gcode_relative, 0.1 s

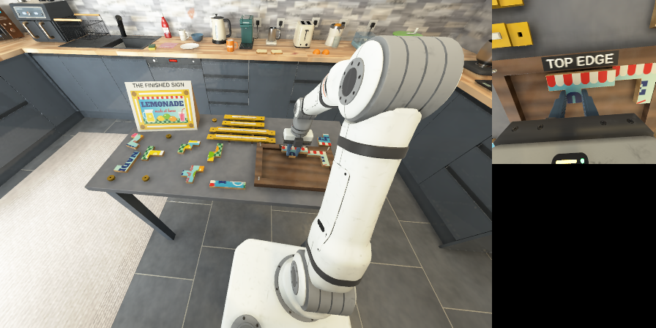R 540 32 51, 0 0 -100, 6 -100 0, 28. Base. Head 9 50. Camera -1 162 594, 63 10 -77, 15 -99 0

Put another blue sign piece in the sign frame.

G91 G1 X0.0 Y0.0 Z-1.4 A0.0 B0.0 C0.0 S0.0
